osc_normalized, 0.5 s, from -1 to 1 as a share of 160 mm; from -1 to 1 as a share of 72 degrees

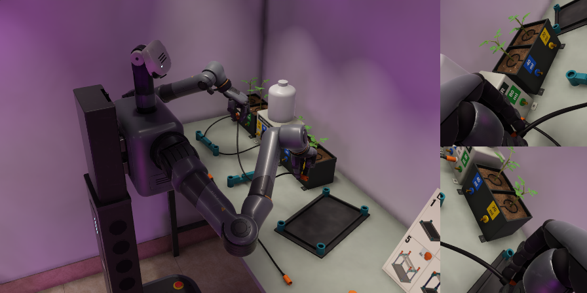R 489 -252 186, 2 -3 -100, 86 51 0, 7, tips 17 30 123, 24 53 124, 6 54 125, -13 42 57. L 488 201 187, 2 2 -100, -82 57 -1, 7, tips 16 -32 124, 24 -55 125, 6 -57 125, -13 -42 57. Base. Camera -301 -1311 1060, 36 78 -51, 90 -43 -1

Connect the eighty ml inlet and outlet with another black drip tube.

[0.046, 0.699, 0.059, -0.010, -0.014, 0.220, 1.00, 0.000, 0.000, 0.000, 0.000, 0.000, 0.000, 0.000, 0.000, 0.000, 0.000, 0.000, 0.000, 0.051, 0.333, 0.061, 0.010, -0.005, -0.233, 1.00, 0.000, 0.000, 0.000, 0.000, 0.000, 0.000, 0.000, 0.000, 0.000, 0.000, 0.000, 0.000, 0.000, 0.000, 0.000]
